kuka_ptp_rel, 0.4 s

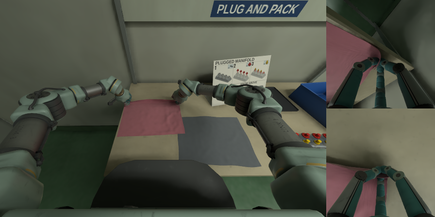R joints 79 19 -102 68 -132 56 -20, 699 -95 25, 49 14 -86, -31 -89 -32, 0, tips 0 -5 148, 6 3 149, -9 5 150. L joints 78 33 -98 67 -126 61 98, 694 254 23, 42 -4 -91, 29 95 9, 0, tips 0 3 148, 8 -7 149, -7 -4 148. Torso joints 389. Base. Head 0 48. Camera 106 1 602, 66 0 -75, 0 -100 0

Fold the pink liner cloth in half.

R: PTP_REL {A1 -0.09, A2 -0.30, A3 0.09, A4 -0.70, A5 0.34, A6 -0.16, A7 -0.45}
R: GRIP(16.2)
L: PTP_REL {A1 0.04, A2 -0.34, A3 0.01, A4 -0.32, A5 0.05, A6 0.07, A7 -0.04}
L: GRIP(12.7)
